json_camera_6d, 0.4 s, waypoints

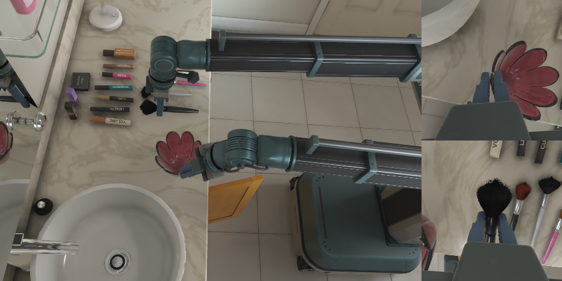R -149 -94 1022, -17 45 88, -4 -89 45, 18. L -68 83 907, -56 28 78, -30 -95 12, 6. Camera 971, 10 -45 -89
{"right": {"position": [-0.149, -0.094, 1.022], "rotation": [-0.985, -0.045, -0.167, -0.035, -0.893, 0.449], "gripper": 0.018}, "left": {"position": [-0.068, 0.083, 0.907], "rotation": [-0.776, 0.163, -0.610, -0.297, -0.947, 0.125], "gripper": 0.006}}

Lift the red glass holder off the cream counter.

{"right": {"position": [-0.152, -0.087, 1.034], "rotation": [-0.985, -0.045, -0.167, -0.035, -0.893, 0.449], "gripper": 0.000}, "left": {"position": [-0.069, 0.088, 0.919], "rotation": [-0.773, 0.166, -0.612, -0.295, -0.948, 0.116], "gripper": 0.000}}
